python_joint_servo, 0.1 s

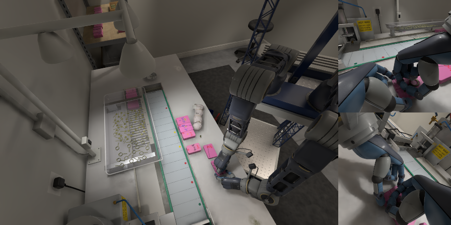R joints 14 68 7 126 2 -52 14, 629 -161 9, 9 23 -97, 92 -40 -1, 0, tips 15 33 89, 16 43 91, 6 38 53, -8 36 47. L joints -16 80 -2 84 -84 -54 79, 647 -160 11, -50 -50 -71, -71 71 0, 30, tips 14 -10 105, 13 -66 105, 5 -38 53, -8 -36 47. Torso joints 622. Camera 966 -238 839, -51 -33 -79, -49 87 -5
right.servo_j([0.237, 1.184, 0.114, 2.192, 0.028, -0.911, 0.241])
right.gripper.move(0.000)
right.move_thumb(0.015, 0.033, 0.089)
right.move_index(0.016, 0.043, 0.091)
right.move_middle(0.006, 0.038, 0.053)
right.move_ring(-0.008, 0.036, 0.047)
left.servo_j([-0.275, 1.393, -0.035, 1.465, -1.468, -0.946, 1.374])
left.gripper.move(0.030)
left.move_thumb(0.014, -0.010, 0.105)
left.move_index(0.013, -0.066, 0.105)
left.move_middle(0.005, -0.038, 0.053)
left.move_ring(-0.008, -0.036, 0.047)
torso.move(0.622)

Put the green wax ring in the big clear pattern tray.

right.servo_j([0.236, 1.180, 0.115, 2.195, 0.029, -0.910, 0.241])
right.move_thumb(0.016, 0.042, 0.085)
right.move_index(0.018, 0.034, 0.085)
right.move_ring(-0.008, 0.035, 0.048)
left.servo_j([-0.276, 1.397, -0.034, 1.465, -1.465, -0.943, 1.372])
left.gripper.move(0.014)
left.move_thumb(0.014, -0.030, 0.102)
left.move_index(0.015, -0.046, 0.101)
left.move_middle(0.005, -0.037, 0.053)
